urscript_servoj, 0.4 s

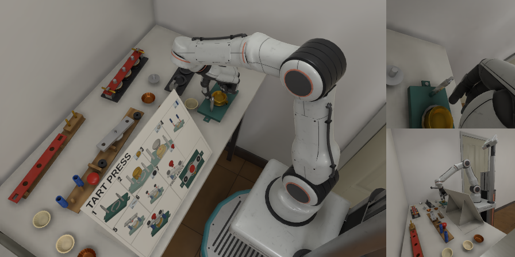R joints 11 15 110 -62 93 97, 471 -211 68, -6 1 -100, -54 -84 2, 43, tips 22 22 176, 21 111 178, 9 62 105, -14 57 91, -30 56 84. Torso joints 455. Base. Camera 152 467 973, 29 -45 -84, -83 -56 2
servoj([0.1867, 0.2583, 1.9137, -1.0889, 1.6151, 1.7010])
rq_move(174)
set_thumb([0.022, 0.022, 0.176])
set_index([0.021, 0.111, 0.178])
set_middle([0.009, 0.062, 0.105])
set_ring([-0.014, 0.057, 0.091])
set_little([-0.030, 0.056, 0.084])
set_torso([0.455])
set_base([0.000, 0.000, 0.0000])

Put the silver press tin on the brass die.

servoj([0.1885, 0.2379, 1.8987, -1.1018, 1.6546, 1.6609])
set_thumb([0.021, 0.022, 0.176])
set_ring([-0.014, 0.057, 0.093])
